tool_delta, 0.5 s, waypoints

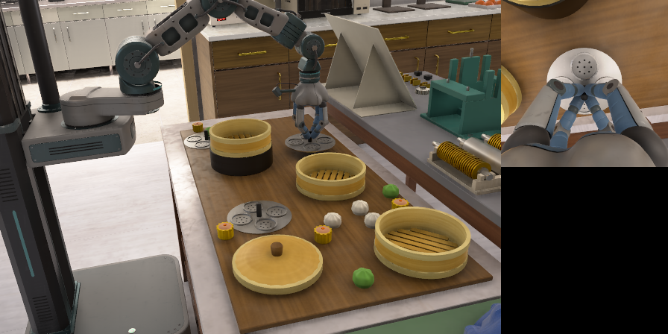R 153 523 1372, 1 100 0, 67 0 74, 7, tips 0 -14 157, 13 0 157, 0 13 157, -13 0 157. Base. Camera 1306, -2 42 91, 100 5 0

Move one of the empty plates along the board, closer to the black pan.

R459462523500500500493t500509496i486500492m500485492r514500493 B500500500
